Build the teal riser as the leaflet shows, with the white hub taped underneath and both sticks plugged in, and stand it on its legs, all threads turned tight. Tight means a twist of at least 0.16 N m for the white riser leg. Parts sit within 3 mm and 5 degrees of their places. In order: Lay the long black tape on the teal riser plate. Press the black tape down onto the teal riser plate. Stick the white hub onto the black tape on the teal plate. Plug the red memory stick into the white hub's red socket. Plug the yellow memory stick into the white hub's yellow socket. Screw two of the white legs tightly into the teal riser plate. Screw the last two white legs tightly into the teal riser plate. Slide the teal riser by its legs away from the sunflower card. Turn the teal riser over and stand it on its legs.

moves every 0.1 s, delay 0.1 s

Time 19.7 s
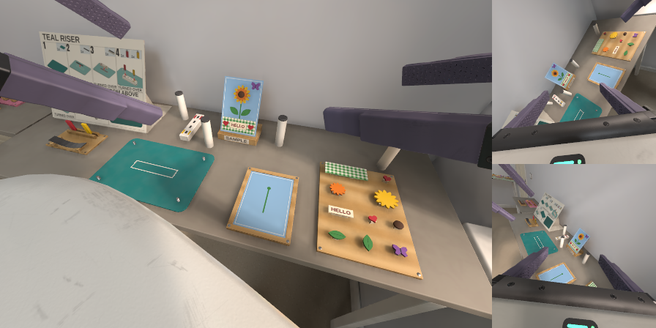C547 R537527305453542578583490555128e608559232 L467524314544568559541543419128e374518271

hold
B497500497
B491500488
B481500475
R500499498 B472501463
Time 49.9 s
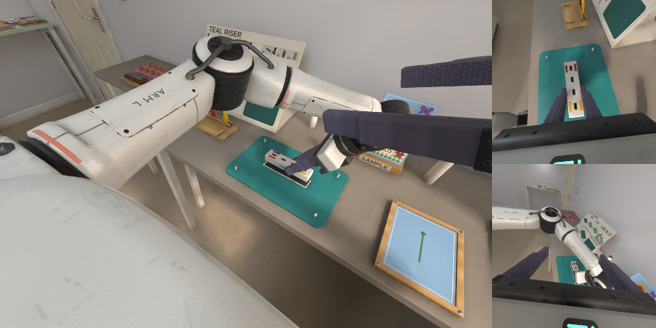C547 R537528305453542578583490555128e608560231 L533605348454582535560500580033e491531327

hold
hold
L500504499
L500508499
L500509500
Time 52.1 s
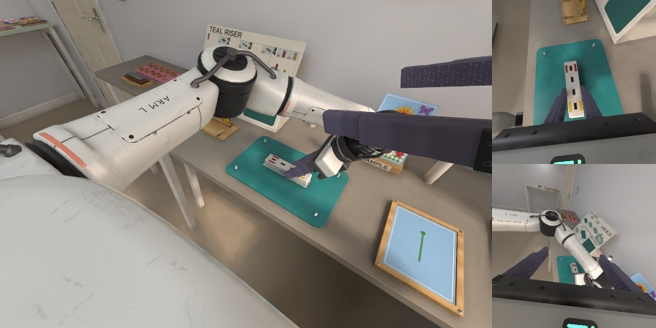C546 R537528306453542578583490555128e608560231 L533610348454582535561500580033e492533326

L499500500
hold
L500499500
L500498500
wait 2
L500500500
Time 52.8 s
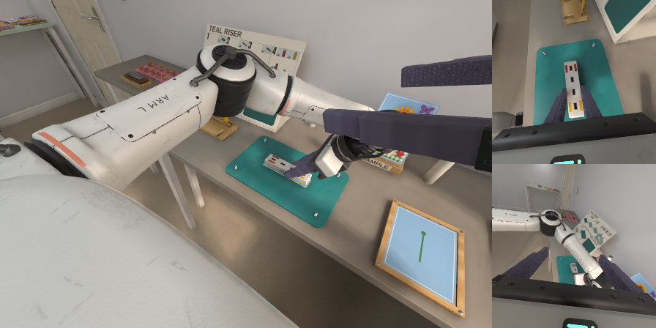C547 R537528305453542578583490555128e608559231 L533610348454582535561500580033e492533326

hold
hold
hold
L500500500500500500517
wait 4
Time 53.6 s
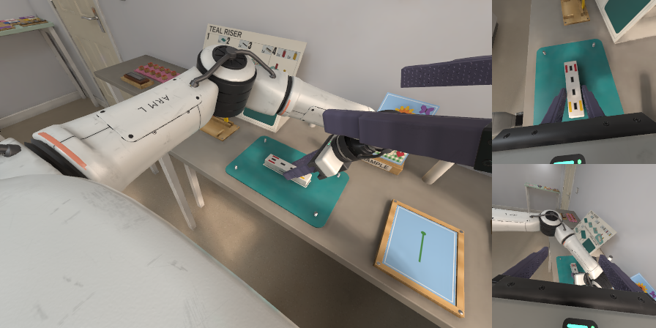C547 R537528305453542578583490555128e608559231 L533610348454582535561500580050e492533326

hold
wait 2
L500483500
L498467501500500499490e495474502
L492463509499505498500e484466507
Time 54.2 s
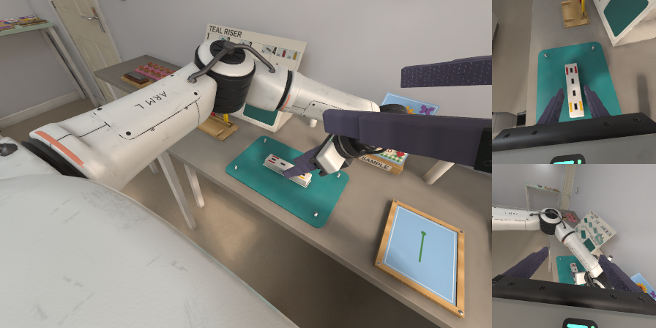C547 R537528305453542578583490555128e608559231 L533603348455582535561500579050e491528327

L484469518498511498500
L475481529497516497500
L469492536496521497500
L466497538496524496500
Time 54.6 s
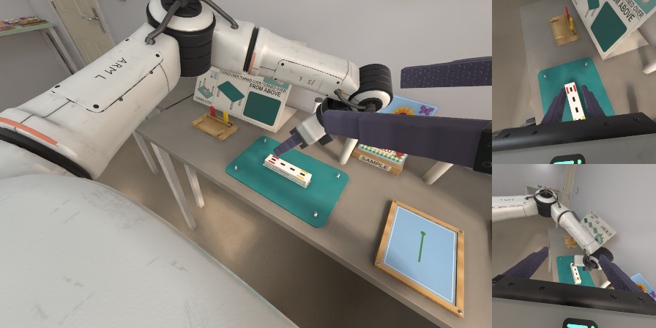C547 R537528305453542578583490555128e608560231 L524594358465585540575499566040e478519332

L466498538496524496500
L466497538498524497500
L466496539501524498500
L466496539503524498500
